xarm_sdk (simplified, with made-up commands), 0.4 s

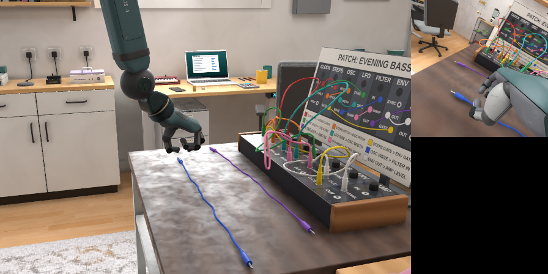R 568 -18 858, 10 24 -97, 91 -41 0, 7, tips 18 31 106, 18 63 108, 6 43 74. Camera -10 -821 1188, 61 75 -28, 77 -63 -1
arm.set_servo_cartesian([568.4, -17.5, 857.7, -179.8, -15.0, 65.8])
arm.set_gripper_position(65)
arm.move_thumb(17.6, 30.8, 106.2)
arm.move_index(17.7, 63.0, 107.8)
arm.move_middle(6.4, 43.2, 73.9)

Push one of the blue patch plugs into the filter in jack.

arm.set_servo_cartesian([578.2, 3.4, 836.6, -180.0, -15.0, 68.6])
arm.set_gripper_position(66)
arm.move_thumb(17.4, 30.8, 106.4)
arm.move_index(17.7, 63.2, 107.9)
arm.move_middle(6.4, 43.7, 73.8)
